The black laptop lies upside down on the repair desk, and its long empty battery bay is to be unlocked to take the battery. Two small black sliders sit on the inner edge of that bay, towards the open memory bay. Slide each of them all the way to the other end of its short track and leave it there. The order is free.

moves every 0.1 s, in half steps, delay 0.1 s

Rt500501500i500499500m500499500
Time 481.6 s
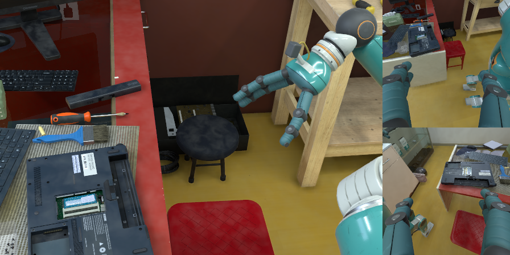C540 R543634418431561461456508589126t500425646i512574647m488574647e635650427 L502634297504561579599507490126t500575645i512426647m488426647e505657206

R491506501t500509500i500491500m500491500
R475514504502500501500t500512500i500488500m500488500
R453528507504502501500t500511500i500489500m500489500
R433542508505504504500t500508499i500490499m500490499
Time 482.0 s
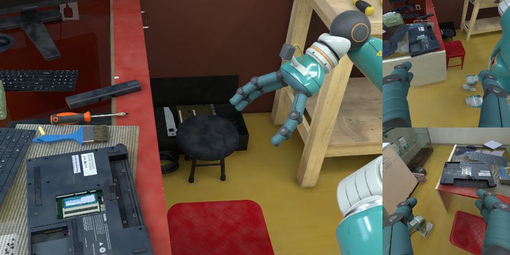C540 R539636419431561461456507589111t500435646i512563647m488563647e634650428 L502634297504561579599507490126t500575645i512426647m488426647e505657206

R420550510507504505500t500506500i500489500m500489500
R416554510507502505500t500506500i500489500m500489500e465502526
R414556510507504505500t500506500i500488500m500488500
R416556510507504505500t500507500i500489500m500489500
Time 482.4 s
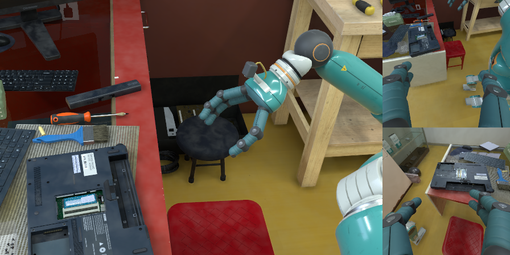C540 R522647421429560465457502590091t500443646i512551647m488551647e627652433 L502634297504561579599507490126t500575645i512426647m488426647e505657206

R416556510507504505500t500508500i500489500m500489500
R415558512507504505500t500508500i500495500m500495500
R415558512507504505500t500509500i500495500m500495500
R415558512507504505500t500509500i500495500m500495500
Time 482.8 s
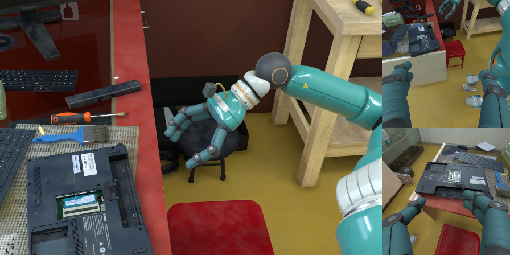C540 R503659423426559469459497591071t500452646i512540647m488540647e617652439 L502634297504561579599507490126t500575645i512426647m488426647e505657206

R418560511509504505500t500509500i500496500m500496500e444492525
R419560512509504503500t500501500i500496500m500496500e444486525
R424558511508504503500t500509498i500490498m500490498
R428554511505504504500t500504499i500497499m500497499
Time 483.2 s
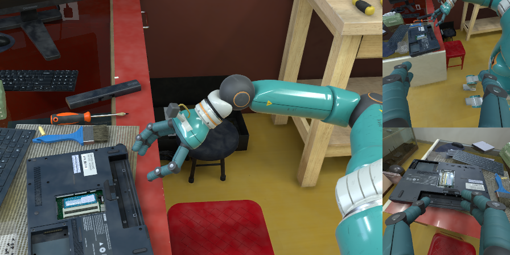C540 R485671425423559474461491592059t500460646i512536647m488536647e605651445 L502634297504561579599507490126t500575645i512426647m488426647e505657206

R439548510505504504500t500512498i500493499m500493499
R450540508505504504500t500499501i500505501m500505501
R464530506
R475520504504502501500
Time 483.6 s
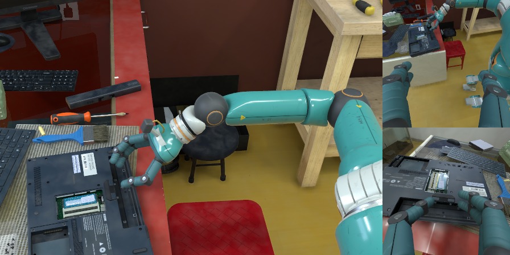C540 R473681426421557477464487592048t500467645i512532646m488532646e594651448 L502634297504561579599507490126t500575645i512426647m488426647e505657206

R487512502
hold
hold
R500500500
R498504495
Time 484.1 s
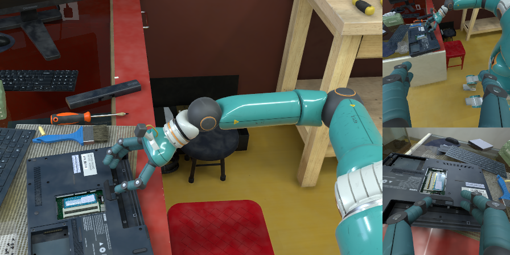C540 R470683427421557478464486592055t500463646i512536647m488536647e591651448 L502634297504561579599507490126t500575645i512426647m488426647e505657206

R493510491497500501500
R493514491
R496516494
R499514496
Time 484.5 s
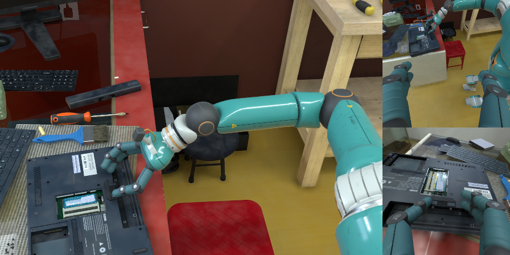C540 R469685425421557478465487593055t500463646i512536647m488536647e590651448 L502634297504561579599507490126t500575645i512426647m488426647e505657206

R499510497499498502500t500505500i500496500m500496500
R500510500t500512500i500488500m500488500
R501510503t500512500i500488500m500488500
R503512503503500499500t500513500i500488500m500488500
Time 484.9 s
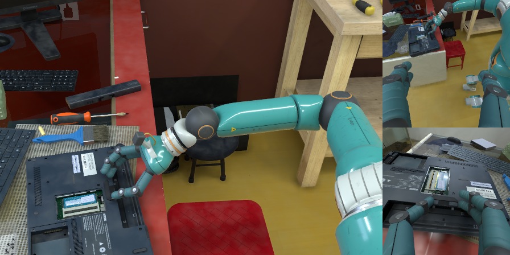C540 R469687425420556477464487592043t500469646i512529647m488529647e589653448 L503634297504561579599507490126t500575645i512426647m488426647e505657206

R501512504t500500499i500488500m500499500
R501512503503498499500t500508497i500495498m500493498
R502512501503498499500t500516494i500491496m500486496
R503512497504500499500t500525490i500488494m500481493
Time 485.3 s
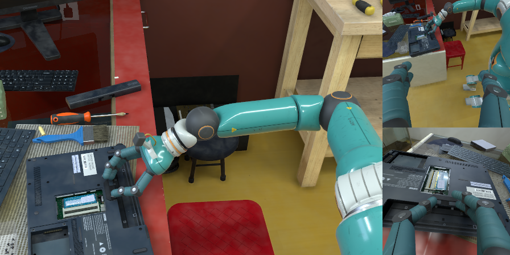C540 R469687425420555477463485592030t500475645i512518646m488526647e590653448 L503634297504561579599507490126t500575645i512426647m488426647e505657206

R505510493505502498500t500522491i500490496m500481494
R503510492503504497500
R503510492503504499500i500499500
Rt500515493e500498500
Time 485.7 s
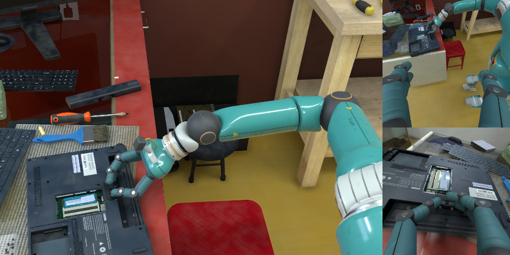C540 R469688423419556480464481591016t500482643i512508641m488524646e590653448 L503634297504561579599507490126t500575645i512426647m488426647e505657206

R501508498499502497500
hold
hold
R501506503501498498500t500513494m500482494
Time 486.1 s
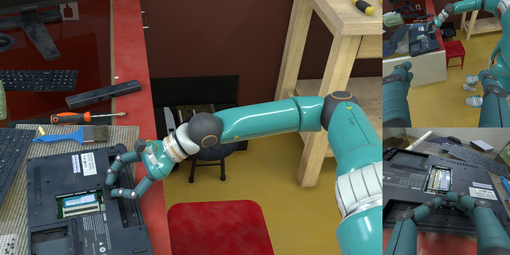C540 R469688423419556482465480592016t500483643i512508642m488525646e590653448 L503634297504561579599507490126t500575645i512426647m488426647e505657206

R501504504501496498500t500503499i500509503m500491498
R501502504497494497500t500483503i500527506m500509501
R500494506494494498500t500472503i500533505m500522500
R501478504t500469503i500529503m500524501
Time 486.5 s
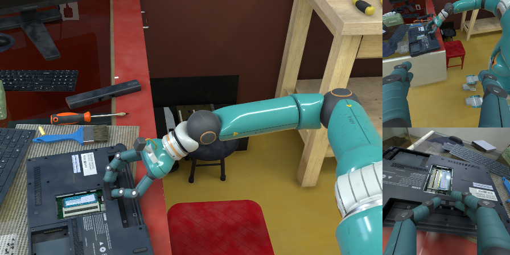C540 R469687423420556479462481591030t500477644i512523646m488527646e590651448 L502634297504561579599507490126t500575645i512426647m488426647e505657206

R506462502t500471500i500519500m500518500
R518438504t500486499i500510499m500508500
R533422510t500497500m500502500
R552420514t500503500
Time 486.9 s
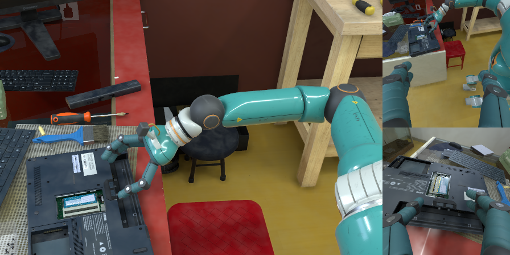C540 R472677424421556477461482590083t500447645i512547647m488548647e591648448 L502634297504561579599507490126t500575645i512426647m488426647e505657206

R562430518t500504500
R558446516
R545464512
R523484506
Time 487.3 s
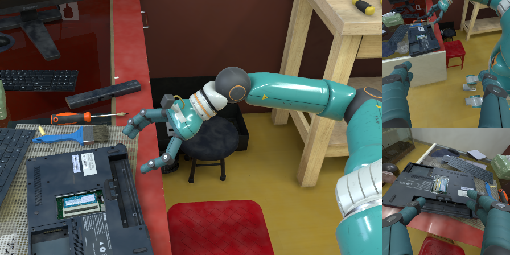C540 R484663428421556478461482590080t500451645i512548647m488548647e602648446 L502634297504561579599507490126t500575645i512426647m488426647e505657206

R508496503
hold
hold
hold
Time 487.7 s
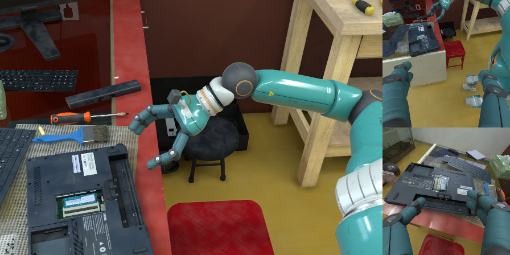C540 R486662428421556477461482590080t500451645i512548647m488548647e605649445 L502634297504561579599507490126t500575645i512426647m488426647e505657206

hold
hold
hold
hold
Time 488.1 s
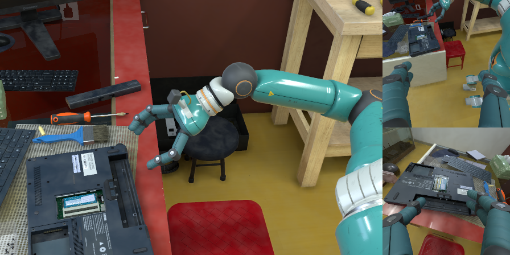C540 R486662428421556477461482590080t500451645i512548647m488548647e605649445 L502634297504561579599507490126t500575645i512426647m488426647e505657206

hold
hold
hold
hold
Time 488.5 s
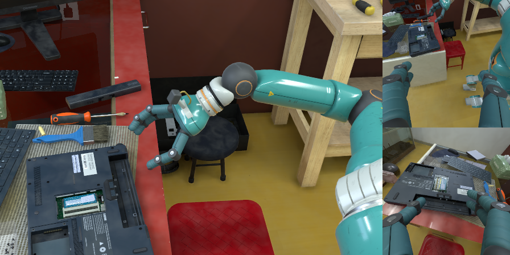C540 R486662428421556477461482590080t500451645i512548647m488548647e605649445 L502634297504561579599507490126t500575645i512426647m488426647e505657206

done
